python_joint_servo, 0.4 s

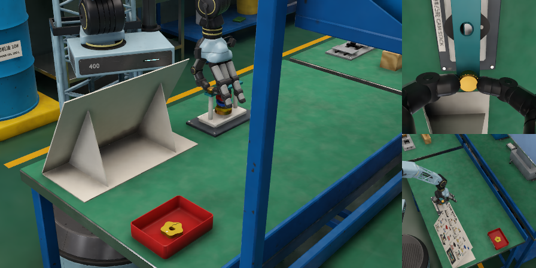R joints -6 17 28 127 -14 37 22, 487 253 975, 2 0 -100, 92 38 2, 19, tips 0 -23 157, 30 104 173, 0 19 159, -30 107 170. Torso joints 484. Base. Camera 1905 -309 1640, -83 31 -47, 34 94 2
arm.servo_j([-0.112, 0.305, 0.483, 2.215, -0.243, 0.650, 0.376])
arm.gripper.move(0.019)
arm.move_thumb(0.000, -0.023, 0.157)
arm.move_index(0.030, 0.104, 0.173)
arm.move_middle(0.000, 0.019, 0.159)
arm.move_ring(-0.030, 0.107, 0.170)
torso.move(0.484)
base.move(0.000, 0.000, 0.000)

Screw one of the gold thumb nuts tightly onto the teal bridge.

arm.servo_j([-0.282, 0.289, 0.301, 2.212, -0.182, 0.656, 1.069])
arm.gripper.move(0.004)
arm.move_thumb(0.000, -0.015, 0.154)
arm.move_index(0.030, 0.109, 0.169)
arm.move_middle(0.000, 0.006, 0.153)
arm.move_ring(-0.030, 0.100, 0.174)
